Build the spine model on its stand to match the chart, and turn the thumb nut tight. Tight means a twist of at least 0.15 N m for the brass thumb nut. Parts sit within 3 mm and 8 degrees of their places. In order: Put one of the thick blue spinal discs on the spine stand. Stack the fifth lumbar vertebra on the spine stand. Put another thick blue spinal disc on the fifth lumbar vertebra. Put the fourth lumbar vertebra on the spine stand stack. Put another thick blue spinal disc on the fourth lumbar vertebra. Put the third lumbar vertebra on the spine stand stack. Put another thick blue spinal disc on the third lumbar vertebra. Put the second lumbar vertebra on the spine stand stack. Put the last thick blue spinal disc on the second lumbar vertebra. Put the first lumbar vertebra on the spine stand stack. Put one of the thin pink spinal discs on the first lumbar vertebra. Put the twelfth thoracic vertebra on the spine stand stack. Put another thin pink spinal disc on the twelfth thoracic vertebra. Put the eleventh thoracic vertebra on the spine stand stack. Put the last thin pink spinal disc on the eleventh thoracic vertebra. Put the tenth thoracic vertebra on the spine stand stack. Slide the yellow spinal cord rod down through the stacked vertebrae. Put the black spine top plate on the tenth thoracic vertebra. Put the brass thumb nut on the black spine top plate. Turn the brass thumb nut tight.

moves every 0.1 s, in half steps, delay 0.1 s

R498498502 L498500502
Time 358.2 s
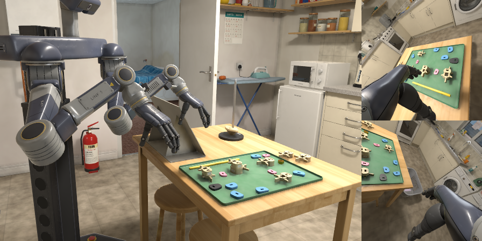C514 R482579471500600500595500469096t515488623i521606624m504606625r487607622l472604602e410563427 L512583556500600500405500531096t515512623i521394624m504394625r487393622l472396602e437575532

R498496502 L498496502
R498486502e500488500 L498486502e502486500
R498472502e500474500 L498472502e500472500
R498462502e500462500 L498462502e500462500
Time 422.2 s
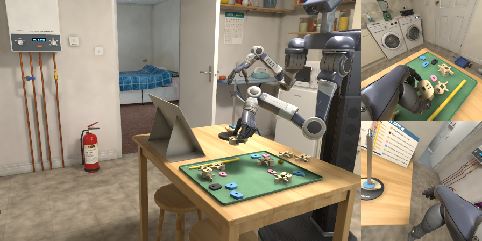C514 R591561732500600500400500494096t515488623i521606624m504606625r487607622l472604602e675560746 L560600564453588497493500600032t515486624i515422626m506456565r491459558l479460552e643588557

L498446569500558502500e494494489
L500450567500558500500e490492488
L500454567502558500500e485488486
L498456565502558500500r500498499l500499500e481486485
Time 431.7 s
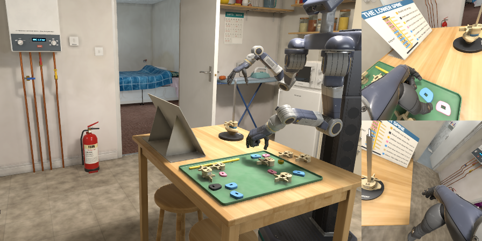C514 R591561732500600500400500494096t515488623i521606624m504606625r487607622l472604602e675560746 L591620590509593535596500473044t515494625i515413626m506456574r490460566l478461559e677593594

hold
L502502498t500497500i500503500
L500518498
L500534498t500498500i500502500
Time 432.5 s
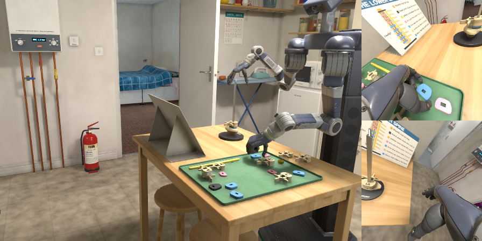C514 R591561732500600500400500494096t515488623i521606624m504606625r487607622l472604602e675560746 L591629590510593535596500473031t515486624i516422625m506456573r490460565l479461558e678592596

L502506498
Li500496500l500500501
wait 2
L502502500
L502506500
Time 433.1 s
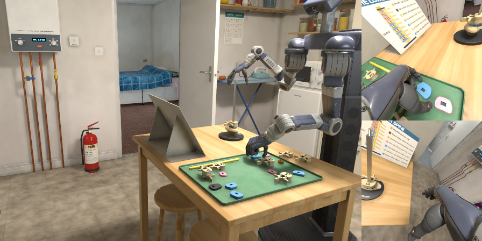C514 R591561732500600500400500494096t515488623i521606624m504606625r487607622l472604602e675560746 L591630590510593535596500473040t515491624i515415626m506456574r490460567l479461560e678592596

L502504498
L502502498500500498500
Lt499500500
hold
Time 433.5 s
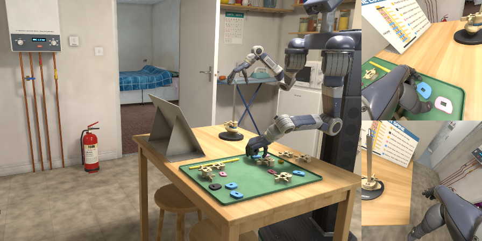C514 R591561732500600500400500494096t515488623i521606624m504606625r487607622l472604602e675560746 L591631590510593534596500473040t516491624i515415626m506456574r490460567l479461560e678592596

hold
Lt500495500i500505500
L504498499
hold
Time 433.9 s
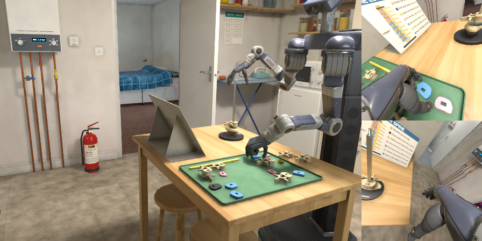C514 R591561732500600500400500494096t515488623i521606624m504606625r487607622l472604602e675560746 L591631590510593534596500473040t516491624i515416626m506456574r490460567l479461560e678592596

Lt500496500i500505500
L502500498i499505500
Lt500497500i500505500
Lt500496500i500505500
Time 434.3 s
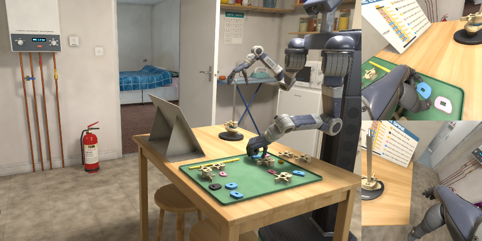C514 R591561732500600500400500494096t515488623i521606624m504606625r487607622l472604602e675560746 L591631590510593535596499473031t515485624i515422626m506456574r490460567l479461560e678592596

Lt500497500i501503500r500500499
Lt500493499i501507499m500500498r500500497l500500498
Lt500489498i501512498m500500497
Lm500500497r500500497l501500497
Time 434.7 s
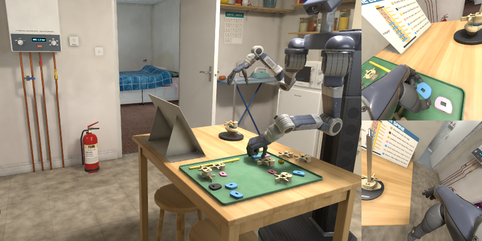C514 R591561732500600500400500494096t515488623i521606624m504606625r487607622l472604602e675560746 L591631590510593534596499473029t515484624i516424626m506456573r490460565l479461559e678592596

Lt501488499i501513498m500500497r500500497l501499497
Lm500500497r500500497
L502496500m500500497r500500497l500500498
L502478500t501487498m500500497r500500497l500500498
L500454502
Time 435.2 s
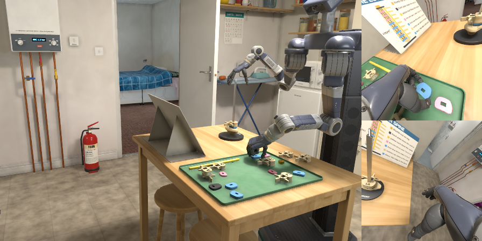C514 R591561732500600500400500494096t515488623i521606624m504606625r487607622l472604602e675560746 L591631590510593534596499473028t515484625i515425626m506456569r490460561l479460555e678592596

L494430513500506502500i501512498m500500497r500499497l500499498
L489412526500514502500
L483406542500520500500t501488498m500500497l500499498
L480406557502528500500
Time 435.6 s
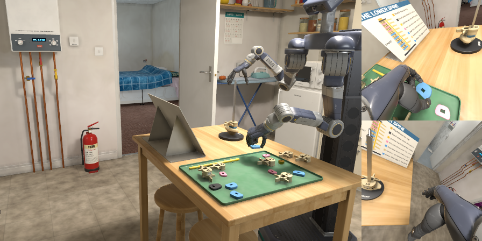C514 R591561732500600500400500494096t515488623i521606624m504606625r487607622l472604602e675560746 L590616593511593534595500468028t515484624i515425626m506456566r490459558l479460553e676594588

L478412567502534500500m500499498r499499499e411488345
L475416574502536500500
L474420578502538500500
L470420583502538500500r500499499l500499499
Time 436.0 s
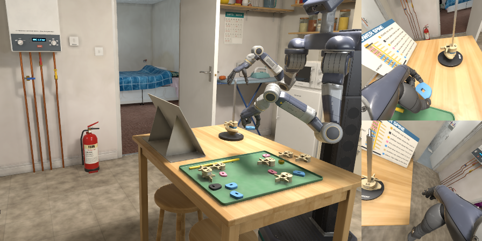C514 R591561732500600500400500494096t515488623i521606624m504606625r487607622l472604602e675560746 L585597607520594529584499446029t516484624i515425626m506455563r490459557l478459552e657591557

L469422587502540502500
L471424589504542501500
L471426589504542499500
L471428589502542502500
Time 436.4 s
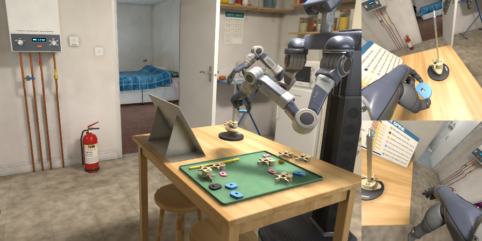C514 R591561732500600500400500494096t515488623i521606624m504606625r487607622l472604602e675560746 L578580626528593522563499422029t516484624i515425626m506455563r490458556l478458551e626576550

L474428590502542502500
L476430590502540500500
L476432590502540502500
L476434592502538502500
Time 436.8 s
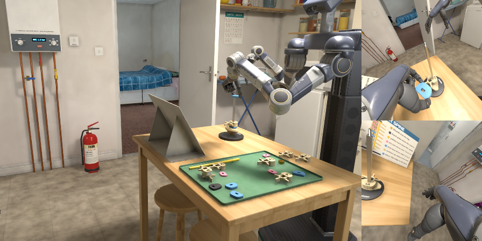C514 R591561732500600500400500495096t515488623i521606624m504606625r487607622l472604602e675560746 L572564646534593512535499406029t516484624i515425626m506455563r490458556l478458551e604557565

L480434589502534500500e461402601
L483438586502530500500e476398604
L488444579500524502500
L496452568500520502500
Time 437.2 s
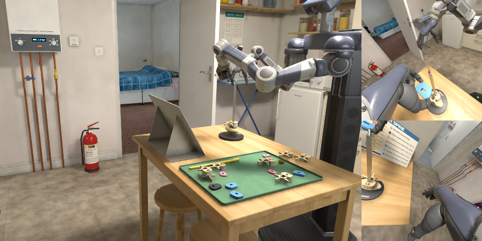C514 R591561732500600500400500495096t515488623i521606624m504606625r487607622l472604602e675560746 L567549666537593503508500400029t516484624i515425626m506455563r490458556l478458551e595535587

L508466545500514500500
L516482523500508500500
L511494506
L504498499502500502500
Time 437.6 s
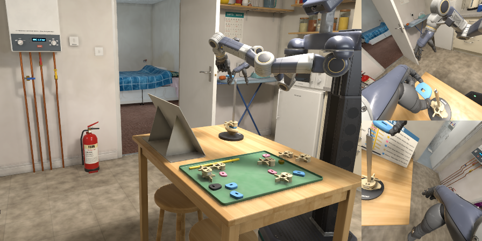C514 R591561733500600500400500495096t515488623i521606624m504606625r487607622l472604602e675560746 L568542678536593498495500400029t516484624i515425626m506455563r490458556l478458551e597522603

hold
hold
L519500494500500498500
L535502490
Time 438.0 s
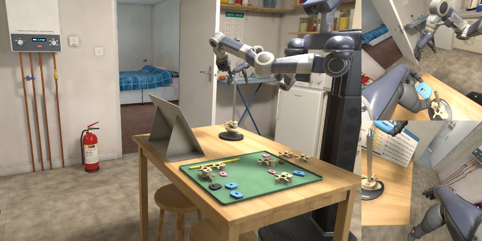C514 R591561732500600500400500494096t515488623i521606624m504606625r487607622l472604602e675560746 L568542678536593499495500400029t516484624i515425626m506455563r490458556l478458551e597522603

L536502487499500496500
L530502488501500496500
L521502492
L513502496
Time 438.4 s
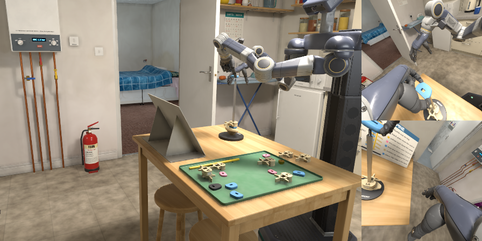C514 R591561732500600500400500494096t515488623i521606624m504606625r487607622l472604602e675560746 L575542676538592499495501400029t516484624i515425626m506455563r490458556l478458551e596529598

L508504497
L504510497
L502516498
L502520498
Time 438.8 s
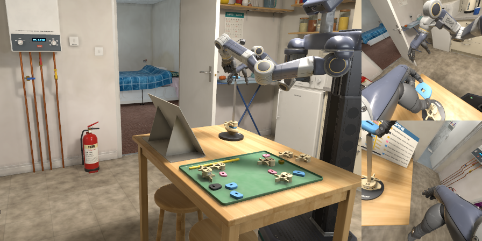C514 R591561732500600500400500494096t515488623i521606624m504606625r487607622l472604602e675560746 L576544676538592499495501400029t516484624i515425626m506455563r490458556l478458551e596531597

L504522497
L504526497
L502540498
L502556498e504528491
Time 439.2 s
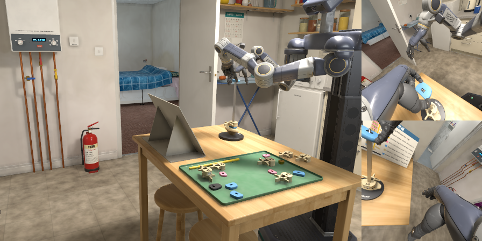C514 R591561732500600500400500494096t515488623i521606624m504606625r487607622l472604602e675560746 L576549676538592499495501400029t515484624i515425626m506455563r490458556l478458551e596535596

L504574497e506536489
L504588499500500500500e511544492
L504596497
L504596497
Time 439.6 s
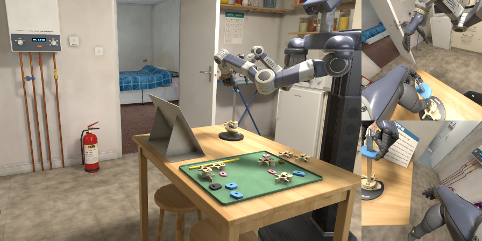C514 R591561732500600500400500494096t515488623i521606624m504606625r487607622l472604602e675560746 L576565676539592499495501400029t515484624i515425626m506455563r490458556l478458551e598543594

L504596497
L504596499
L504596499
L504594497
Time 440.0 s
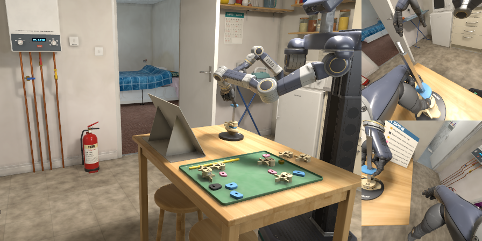C514 R591561732500600500400500494096t515488623i521606624m504606625r487607622l472604602e675560746 L576587676539592499495500400029t515484624i515425626m506455563r490458556l478458551e602553593

L504580499e512518508
L504562499
L504538497
L504518497
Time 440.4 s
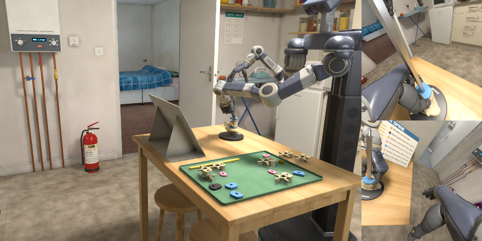C514 R591561732500600500400500494096t515488623i521606624m504606625r487607622l472604602e675560746 L577605676539592498495500400029t515484624i515425625m506455563r490458556l478458551e605558595

L504506499
hold
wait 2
Lt501494499i501506499
L504502497t499500500i500500501
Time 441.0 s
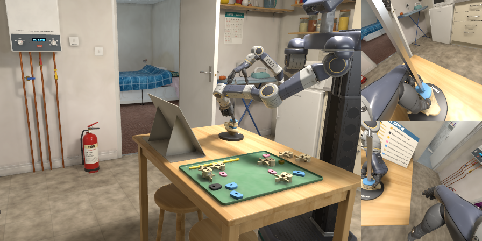C514 R591561732500600500400500494096t515488623i521606624m504606625r487607622l472604602e675560746 L577608676539592499495501400029t515484624i515425625m506455563r490458556l478458551e606559595

Lt500501500i500498500
L502496498t500502500i500497500
L498476498t500503500i500496499
L489456498t500508500i500492500m500501503r500501502l500501501
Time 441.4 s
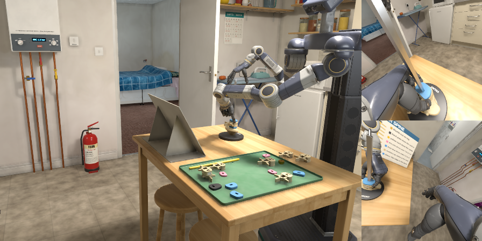C514 R591561732500600500400500495096t515488623i521606624m504606625r487607622l472604602e675560746 L577607676539592498495500400032t515486624i515422626m506455563r490458556l478458551e606559595

L474446489t500507500i500492500m500501506r500503503l501503503
L462444479t500504500r500501506l500501504
L472458458500498498500t500501500m500500506r500501504l500501503
L492476436499496496500m500500505r500500503l500499504
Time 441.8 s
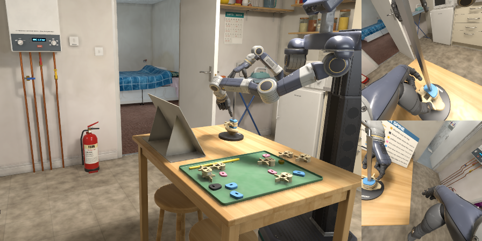C514 R591561732500600500400500494096t515488623i521606624m504606625r487607622l472604602e675560746 L570596673539592499495501400042t515493624i515414625m506456569r490460560l478460554e603553596

L519492417499494496500m500500504r500500502l501501504e509540415
L544498405501492496500m500500503r500500502l501501504
L561502401501492494500r500500502
L572506406499492494500r500500502
